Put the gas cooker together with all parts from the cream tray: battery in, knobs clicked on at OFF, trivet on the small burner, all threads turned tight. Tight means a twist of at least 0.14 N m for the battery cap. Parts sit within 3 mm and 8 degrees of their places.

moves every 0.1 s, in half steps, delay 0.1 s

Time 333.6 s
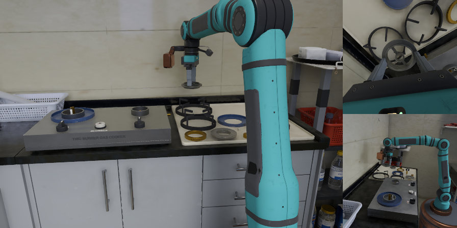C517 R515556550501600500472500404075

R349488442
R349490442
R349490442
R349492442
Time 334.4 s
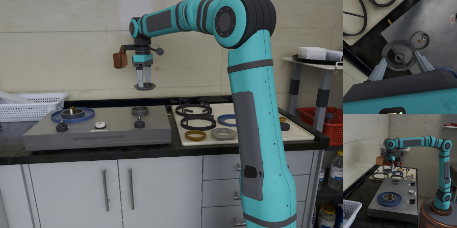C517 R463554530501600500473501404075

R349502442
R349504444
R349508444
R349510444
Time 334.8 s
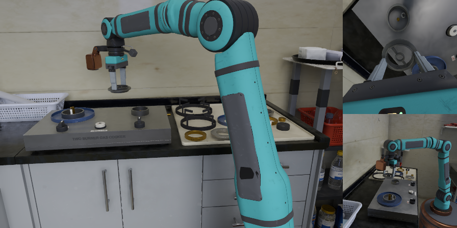C517 R437554521501600500473501404075

R349516442
R355520444
R369528449
R390534458
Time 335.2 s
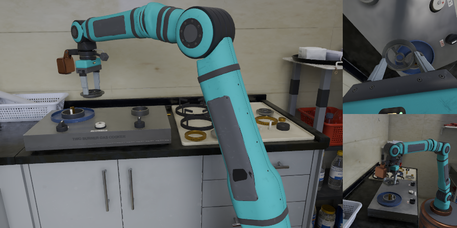C517 R411557511501600501473501404075

R422536470
R453532482
R480520491
R494510496
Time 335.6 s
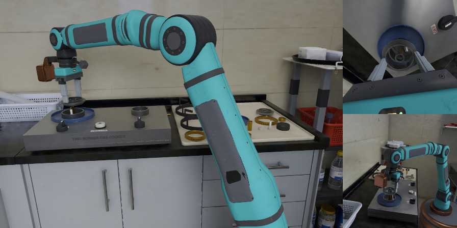C517 R398564506501600500473501404075

hold
hold
R502496498
hold
hold
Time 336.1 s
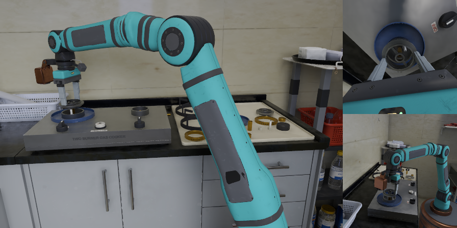C517 R398565506500600500473500404075

hold
R506496500
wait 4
R502498498
R502502498
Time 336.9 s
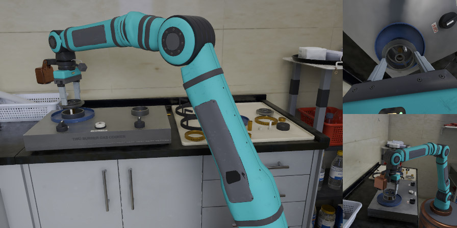C517 R398565506500600500473500404075

R502506498
R502508498
R502508498
R502508498
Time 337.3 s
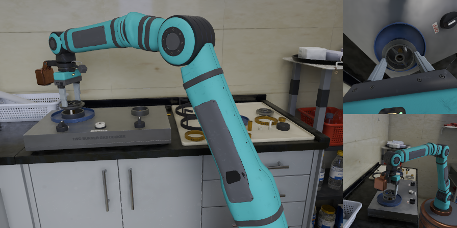C517 R398567506500600500473500404075

R502508498
R502510498
R502510498
R502510498
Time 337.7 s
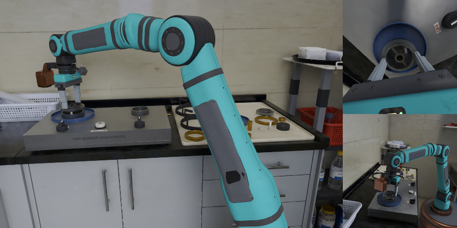C517 R398569506500600500473500404075

R502508498
R502508498
R502508498
R502508498
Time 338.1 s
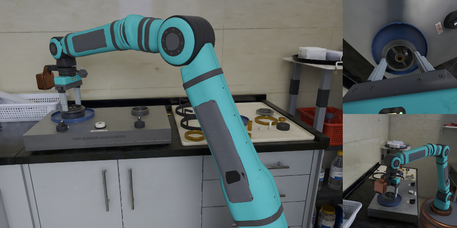C517 R398571506500600500473500404075

R502506498
hold
hold
hold
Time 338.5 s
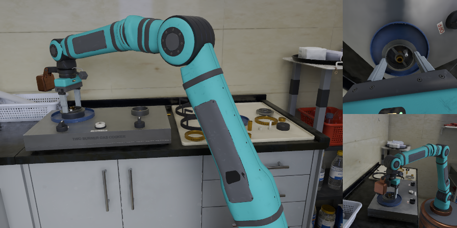C517 R398572506500600500473500404075

R502498500500498500510
R502498500500498500509
hold
hold
hold
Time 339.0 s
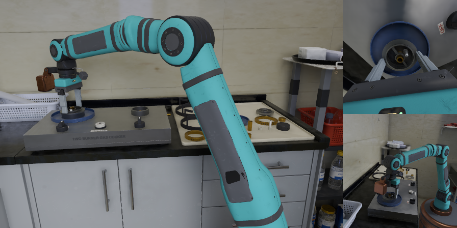C517 R398573506500600500474500403084

hold
R506480498500502500500
R516464495
R550454491500508500500
R587458487500514500500
R623470484500520500500
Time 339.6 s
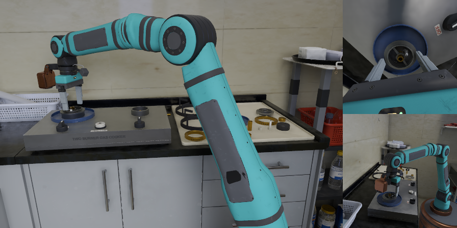C517 R400569506500600500473500404084

R645480478500522502500
R655492478500524500500
R661498478500524500460
R661504478500526500460
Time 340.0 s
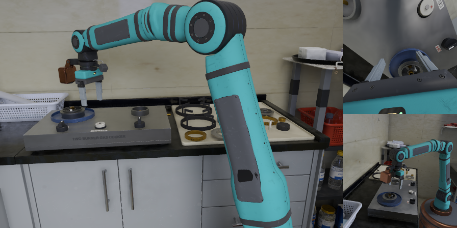C517 R427565502500600500459500409083

R661506478500526500470
R661508478500526500500
R659510478500524498500
R659512478502524498500
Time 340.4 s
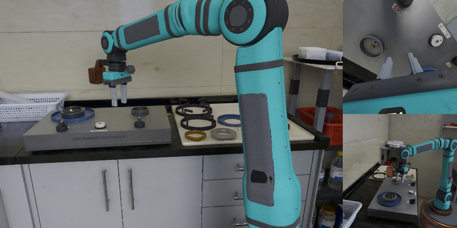C517 R454567499499600500446499416044

R659514478502524498500
R661516478500524498500
R659518478500524500500
R659518480500526500500
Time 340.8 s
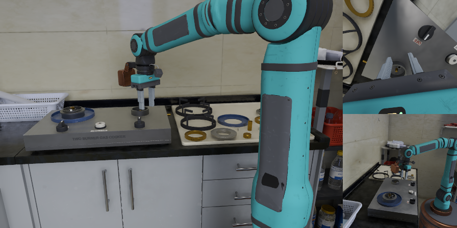C517 R477569496500600500436500424044

R659518480500526498500
R659520480500526498500
R659522478500524498500
R659522478502524498500
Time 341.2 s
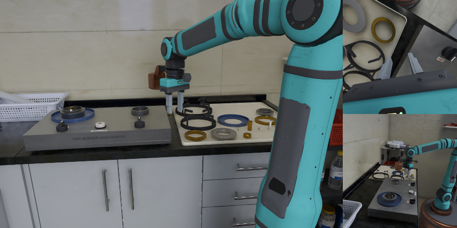C517 R504573492499600500425499434044

R659522480502524498500
R659524480502524498500
R657526480500524498500
R657530480500524498500
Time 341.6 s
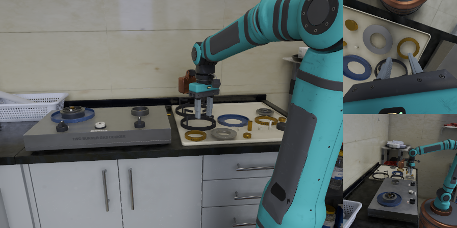C517 R535578488499600500415499448044

R653530480500524498500
R639530483500522498500
R619530484500518496500
R590528489500512496500
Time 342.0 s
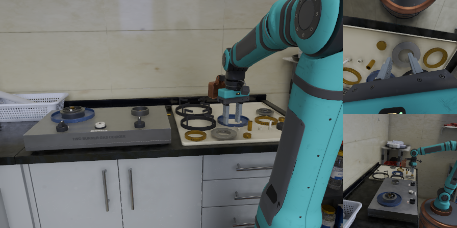C517 R560583485498600500408499460044

R560524493500508496500
R532514496
hold
hold
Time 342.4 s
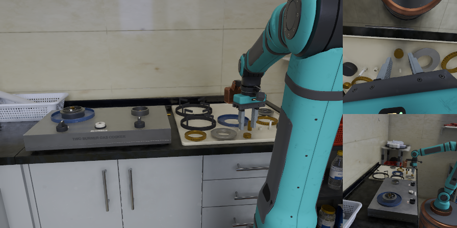C517 R570587484500600500407500465044

R502498500
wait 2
R500498498
hold
R498500498
R498500498
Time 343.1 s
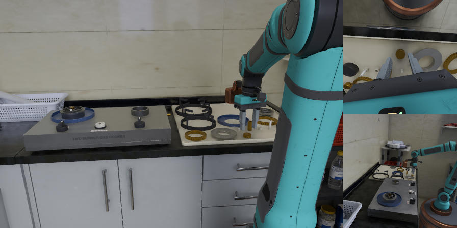C517 R570587484500600500407500464044

hold
hold
R498512498
R498524498
R498536498
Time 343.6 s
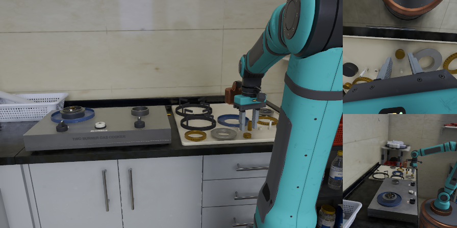C517 R570589484500600500407500464044

R500536498
R500528498
R500516498
hold
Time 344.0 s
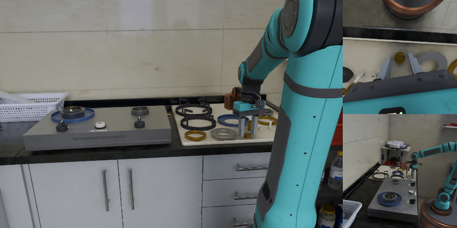C517 R569595484500600500407500464044

hold
hold
R500498500500500500475
hold
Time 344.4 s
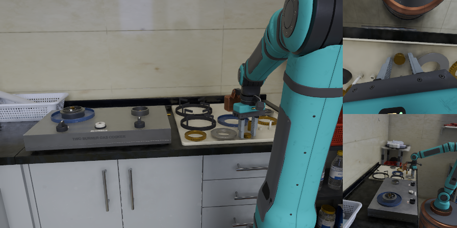C517 R569595484500600500407500464040

hold
hold
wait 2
R498476498
R488454499
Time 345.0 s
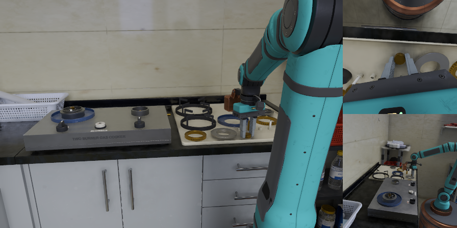C517 R569595484500600500407500464029

R456430502
R420420508
R385424514
R365432517500500502500
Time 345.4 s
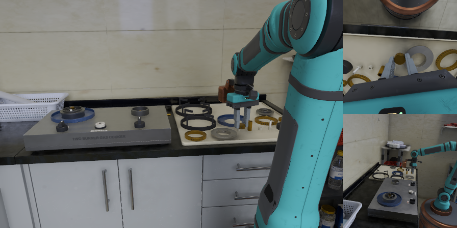C517 R558582485501600500407501464029

R351444518
R347452518
R343458518
R341462518
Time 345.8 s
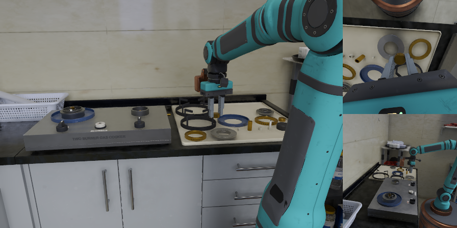C517 R533574489501600500407501464029

R341466516
R341470516
R341472518
R339474518
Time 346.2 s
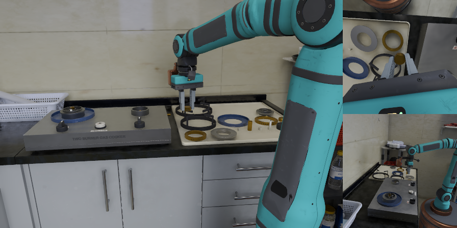C517 R506568492501600500407501464029

R339478518
R339480518
R339482518
R339482520
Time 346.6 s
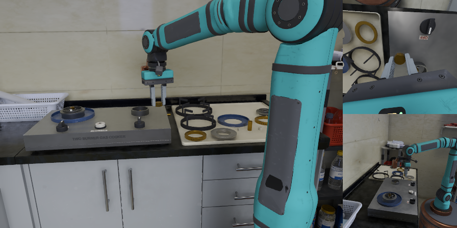C517 R482565495501600500407501464029

R339484520
R339486520
R339490518
R339492518
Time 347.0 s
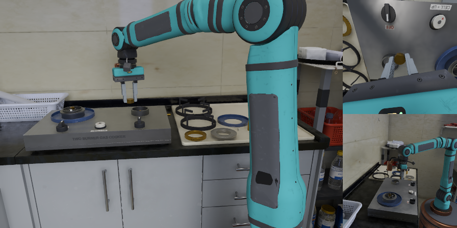C517 R451563499501600500407501464029

R341494518
R341496520
R341500520
R345504520
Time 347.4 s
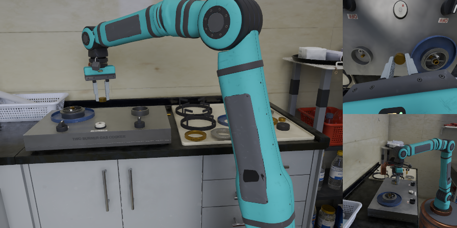C517 R427562502501600500407501464029

R359508515
R380514512
R414518509
R444520505
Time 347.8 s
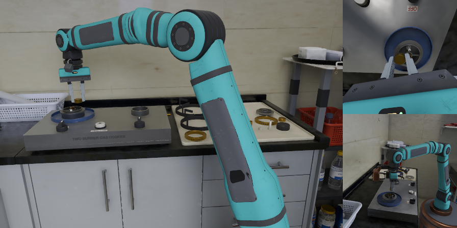C517 R403564505500600500407500464029

R472514503
hold
hold
R502496498
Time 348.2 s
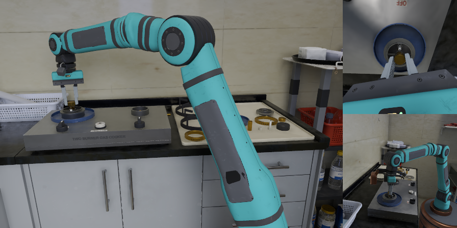C517 R398567506500600500407500465029

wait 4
R504496500
hold
hold
R504496498
hold
hold
R502498498
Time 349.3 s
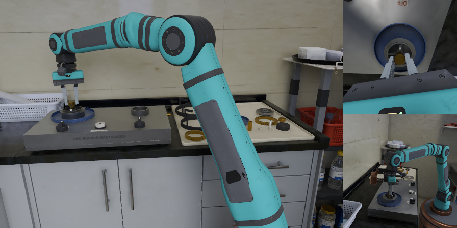C517 R398567506500600500407500464029

R502502500
R502506500
R502510500
R502510498
